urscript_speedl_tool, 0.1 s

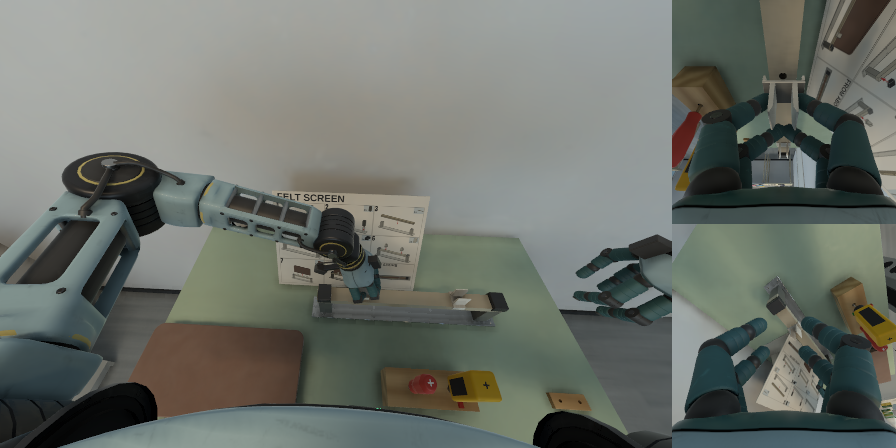R 441 367 150, -14 98 11, -62 0 -79, 35, tips 18 -25 131, 19 26 132, -19 25 131, -19 -25 131. L 81 513 222, 38 93 -2, 6 0 100, 20, tips 19 18 129, 19 -19 130, -19 -5 126, -19 5 126. Base. Camera 678, 0 78 63, 100 0 0

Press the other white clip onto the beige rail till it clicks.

speedl(in_tool([0.000, 0.000, 0.000, 0.00, 0.00, 0.00]), a=5) # right
rq_move(176) # right
set_thumb([0.000, 0.000, 0.000]) # right
set_index([0.000, 0.000, 0.000]) # right
set_middle([0.000, 0.000, 0.000]) # right
set_ring([0.000, 0.000, 0.000]) # right
speedl(in_tool([-0.010, -0.009, 0.006, 0.08, -0.08, -0.04]), a=5) # left
rq_move(244) # left
set_thumb([0.000, 0.000, 0.000]) # left
set_index([0.000, 0.000, 0.000]) # left
set_middle([0.000, 0.000, 0.000]) # left
set_ring([0.000, 0.000, 0.000]) # left
set_base([0.000, 0.000, 0.00])
